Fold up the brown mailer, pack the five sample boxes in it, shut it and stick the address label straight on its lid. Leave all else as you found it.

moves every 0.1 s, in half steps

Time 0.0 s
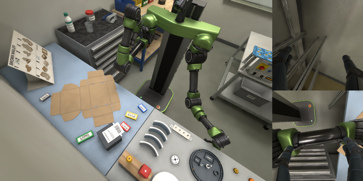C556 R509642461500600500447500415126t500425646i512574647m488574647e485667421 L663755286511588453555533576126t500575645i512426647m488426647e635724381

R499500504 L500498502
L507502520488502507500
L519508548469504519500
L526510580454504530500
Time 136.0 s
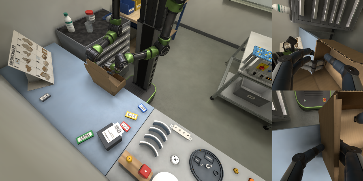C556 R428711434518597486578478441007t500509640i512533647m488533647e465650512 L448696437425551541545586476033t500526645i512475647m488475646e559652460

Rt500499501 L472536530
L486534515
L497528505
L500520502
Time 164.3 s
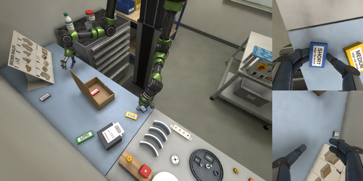C556 R375691434477577440473436429058t500462646i512538647m488537647e449647509 L526714359500600501422500437039t500529646i512472647m488472647e558651454

Lt500482494i500512496m500511496
Lt500481494i500514496m500513496
hold
L501496502m500514497
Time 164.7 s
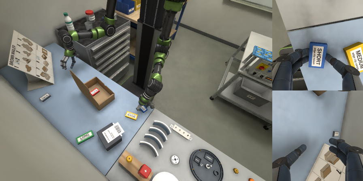C556 R375691434477577440473436429058t500462646i512538647m488537647e449647509 L526714359500600501422500437036t500526645i512473646m488473646e558651454

L501486502
L502470500
L502450500
L493438502500502500500
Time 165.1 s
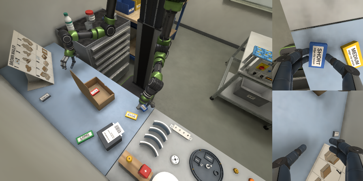C556 R375691433477577440473436429058t500462646i512538647m488537647e449647509 L526709359500600500422500437036t500526645i512473646m488473647e558651455

L456440512500516500500
L414450524500534500500
L383458533498548501500
L370460536498554501500
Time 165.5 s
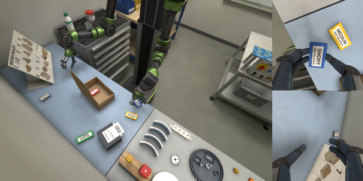C556 R375691434477577440473436428058t500462646i512538647m488537647e449647509 L512700363500600500412500453036t500526645i512473646m488473647e557651453

L365460537500554502500
L365462537500554502500
L365466539500554502500
L365468539500556502500
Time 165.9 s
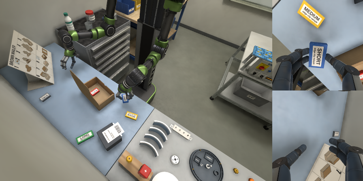C556 R375691433477577440473436428058t500462646i512538647m488537647e449647509 L489694369500600499401499483036t500526645i512473646m488473647e552650447

L363472538500556500500
L363476536502556500500
L361484538502554500500
L361490536502554500500
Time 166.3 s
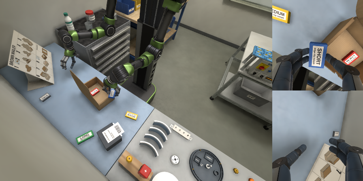C556 R375691434477577440473436428058t500462646i512538647m488537647e449647509 L466691375500600499401500516036t500526645i512473646m488473647e541647439

L359496536502552500500
L369502532502550500500
L408530523502534500500
L452560513
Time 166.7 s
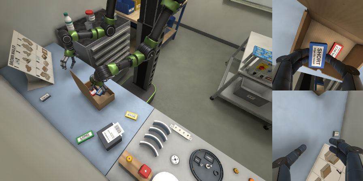C556 R375691434477577440473436428058t500462646i512538647m488537647e450647509 L446694380501600500409501540036t500526645i512473646m488473647e527640431

L488584505
L501590502
L504576501
L504558499
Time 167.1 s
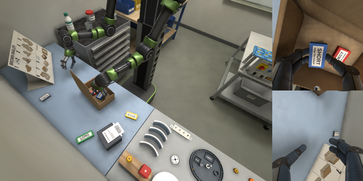C556 R375691434477577440473436429058t500462646i512538647m488537647e450647509 L445708381501600501409501541036t500526645i512473646m488473647e525639430

L502542500
L502532500
L502520500
hold
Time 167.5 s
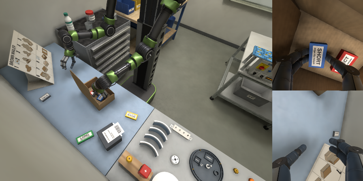C556 R375691434477577440473436429058t500462646i512538647m488537647e450647509 L445713380501600501409500541036t500526645i512473646m488473647e524639429

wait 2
Lt500488496i500511497m500510497
L502496500t500496499i500504499m500504499
L504488501t500501500i500499500m500499500
L504472501t500502500i500498500m500498500
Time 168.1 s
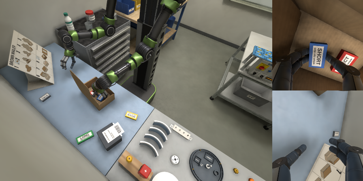C556 R375691434477577440473436429058t500462646i512538647m488537647e450647509 L445713380501600501409500541038t500527645i512472646m488472647e524639429

L504444501t500503500i500497500m500497500
L503416503t500504500i500496500m500496500
L503394503t500509500i500492500m500492500
L509388498498506501500
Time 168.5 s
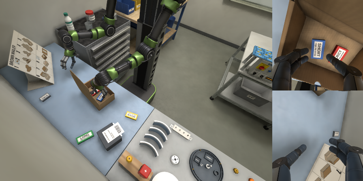C556 R375691434477577440473436429058t500462646i512538647m488537647e450647509 L445701380500600500409500541047t500532645i512468646m488468647e526640431

L539404477491532510500
L570430449483562519500m500498500
L582462425476586521500t500501501
L575486411471598518500
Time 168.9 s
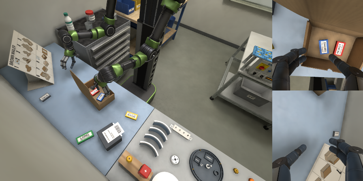C556 R375691434477577440473436429058t500462646i512538647m488537647e450647509 L453688374491599493424498565057t500538645i512463646m488463647e531641429

L556508405469602511500
L542522405468602505500
L531534409467602498500
L527540416467602492500
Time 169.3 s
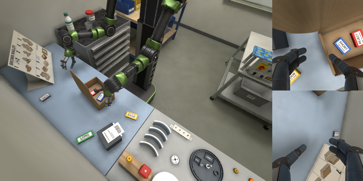C556 R375691433477577440473436429058t500462646i512538647m488537647e450647509 L461691357479596483473511596058t500538646i512463646m488463647e529636419

L528542427468602488500
L532542436471602483500
L540540448474604479500
L549536459477604476500
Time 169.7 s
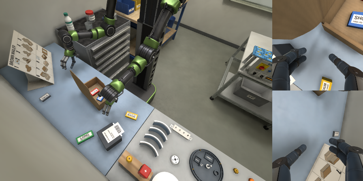C556 R375691434477577440473436429058t500462646i512538647m488537647e450647509 L466698345476595480532527591058t500538646i512463646m488463647e524628410

L561530472481604475500
L570522482484604471500
L582512493489604470500
L592504502493604469500
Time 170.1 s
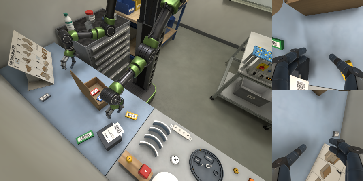C556 R375691433477577440473436429058t500462646i512538647m488537647e450647509 L475703341478596484576527559058t500538646i512463646m488463647e523627409

L603496509497602470500
L608488512501602469500
L614478514506602468500
L612472515508596467500
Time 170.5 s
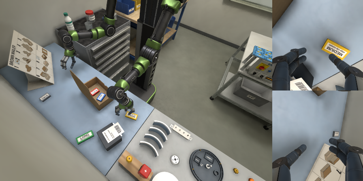C556 R375691434477577440473436429058t500462646i512538647m488537647e450647509 L494702342490599495599510497058t500538646i512463646m488463647e531636417

L582478512506570475500
L546488507
hold
hold
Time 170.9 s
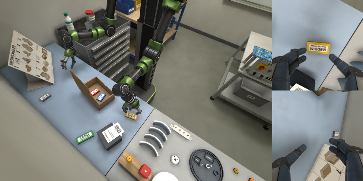C556 R375691434477577440473436429058t500462646i512538647m488537647e450647509 L505699343500600500594500467058t500538646i512463646m488463647e535640422

L501498502500500500500
hold
L501498502
Lt500508500i500492500m500491500
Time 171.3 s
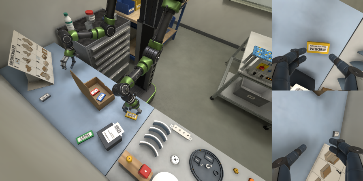C556 R375691433477577440473436429058t500462646i512538647m488537647e450647509 L505699343500600500594500467058t500538646i512463646m488463647e535640422

Lt500517500i500483500m500483500
Lt500520500i500480500m500480500
hold
hold
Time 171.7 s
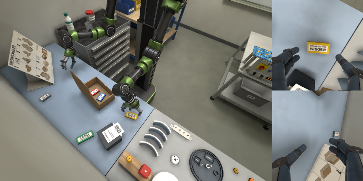C556 R375691434477577440473436429058t500462646i512538647m488537647e450647509 L505699343500600500594500467096t500558646i512444647m488444647e535640422

hold
L501512502
L499538504
L499556504502498500500
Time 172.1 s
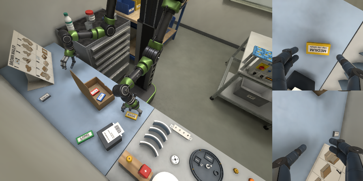C556 R375691434477577440473436429058t500462646i512538647m488537647e450647509 L505702343500600500594500467099t500559646i512442647m488443647e535640422

L500560502
L501552502
L501546502
L501536502
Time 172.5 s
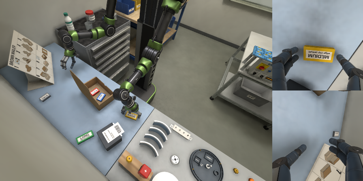C556 R375691433477577440473436428058t500462646i512538647m488537647e450647509 L505712344500600501595500468099t500559646i512442647m488443647e534639421

hold
hold
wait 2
Lt500496500i500505500m500504500
hold
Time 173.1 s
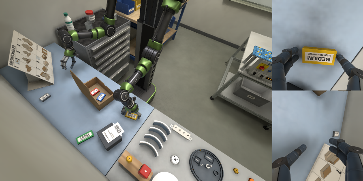C556 R375691434477577440473436429058t500462646i512538647m488537647e450647509 L505714344500600501595500468098t500558646i512443647m488443647e534638420

Li500505500m500504500
Lt500496500i500505500m500504500
Lt500496500i500505500m500504500
Li500505500m500505500
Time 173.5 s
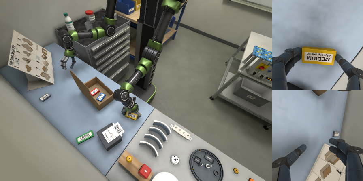C556 R375691434477577440473436429058t500462646i512538647m488537647e450647509 L505714344500600501595500468086t500553646i512450646m488449647e534638420

Lt500496500i500505500m500505500
Lt500496500i500505500m500505500
Li500505500m500505500
Lt500501500i500500501m500505500
Lt500494500i500505500
Lt500486500i500510500m500509500
Lt500479498i500515499m500513499
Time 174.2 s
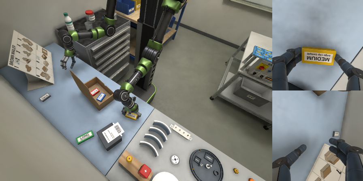C556 R375691434477577440473436429058t500462646i512538647m488537647e450647509 L505714344500600501595500468080t500550646i512454647m488453647e534638420

hold
Lt500481498i500516499m500515499
Li500517499m500516499
L502496500
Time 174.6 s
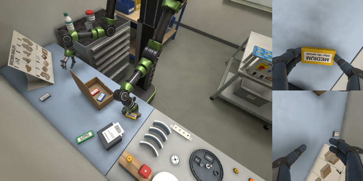C556 R375691434477577440473436429058t500462646i512538647m488537647e450647509 L505714344500600501595500468077t500548645i512454647m488453647e534638420

L502486500
L500470500
L501450502
L500432502
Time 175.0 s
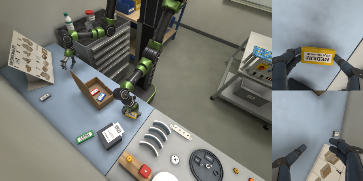C556 R375691433477577440473436428058t500462646i512538647m488537647e450647509 L505708344500600500595500468077t500548645i512454647m488453647e534639421

L501412502
L501396502
L501386502
L501388502
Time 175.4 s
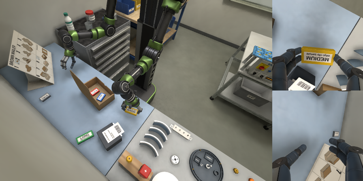C556 R375691434477577440473436429058t500462646i512538647m488537647e450647509 L505691344500600500595500468077t500548645i512454647m488453647e535640422

L502420500
hold
L501486502
hold
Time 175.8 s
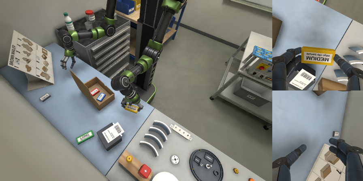C556 R375691434477577440473436429058t500462646i512538647m488537647e450647509 L505684344500600500595500468077t500548645i512454647m488453647e535639421

hold
hold
B503500500
B511500500
B522500500
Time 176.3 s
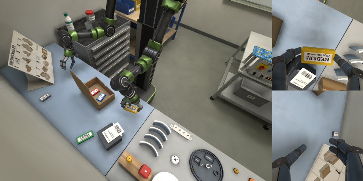C556 R374690432476576440473435429058t500462646i512538647m488537647e448647507 L503683342500600500595500468077t500548645i512454647m488453647e533639420

B532500500
B541500500
B547500500
B549500500
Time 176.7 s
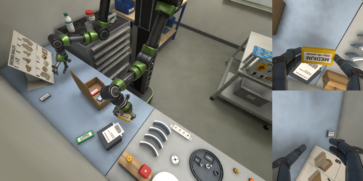C556 R362691416477577440473436428058t500462646i512538647m488537647e439647494 L492684326500600501595500468077t500548645i512454647m488453647e523639406

B548500500
B544500500
B536500500
B527500500
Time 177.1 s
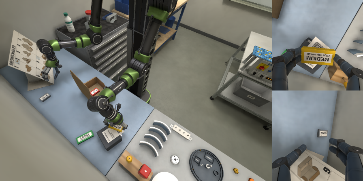C556 R352691402477577440473436428058t500462646i512538647m488537647e428647479 L481684312500600501595500468077t500548645i512454647m488453647e513639392

B516500500
hold
hold
hold
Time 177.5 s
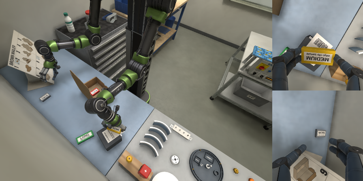C556 R350691400477577440473436428058t500462646i512538647m488537647e426648476 L480684311500600501595500468077t500548645i512454647m488453647e510639389

hold
hold
hold
hold
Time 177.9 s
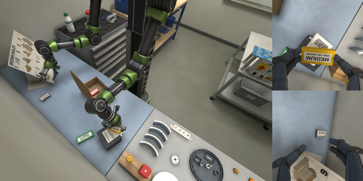C556 R350691400477577440473436428058t500462646i512538647m488537647e425647476 L480684311500600501595500468077t500548645i512454647m488453647e510639388

hold
hold
hold
hold
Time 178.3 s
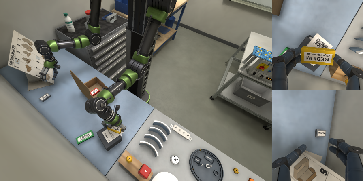C556 R351691401477576440473436429058t500462646i512538647m488537647e425647476 L480684311500600500595500468077t500548645i512454647m488453647e510639388

hold
L485504546498530501500
L470506589495560503500
L453510626495584503500
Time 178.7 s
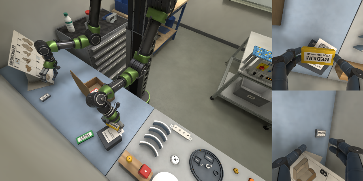C556 R350691400477577440473436428058t500462646i512538647m488537647e425647476 L478685316499600500589501455077t500548645i512454647m488453647e512642395

L445508633495592503500
L438510633496594501500
L436512628496592501500
L436512628496588501500
